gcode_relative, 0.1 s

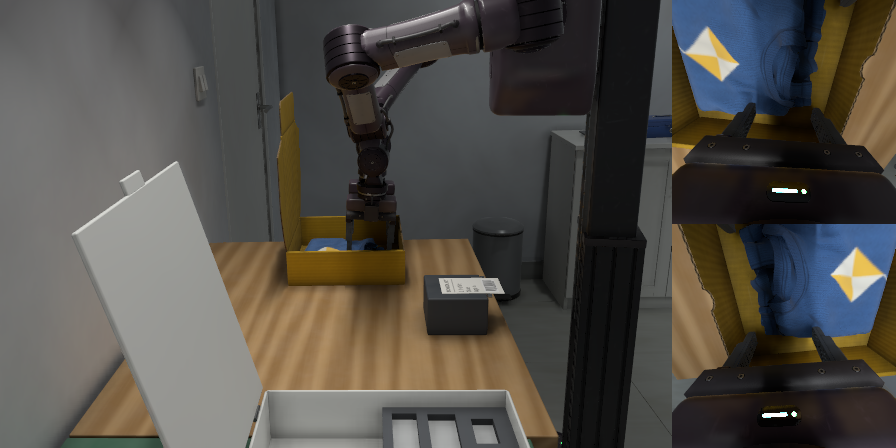R 423 -131 69, 5 4 -100, 97 21 6, 80. L 398 -4 66, 7 -1 -100, -98 -21 -6, 80. Base. Camera 97 1368 554, 25 -92 -29, -97 -26 -3

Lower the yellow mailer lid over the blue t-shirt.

T1 G91 G1 X0.5 Y-2.4 Z12.8 A0.2 B-0.2 C0.1 S80.1
T2 G91 G1 X-0.2 Y2.4 Z12.8
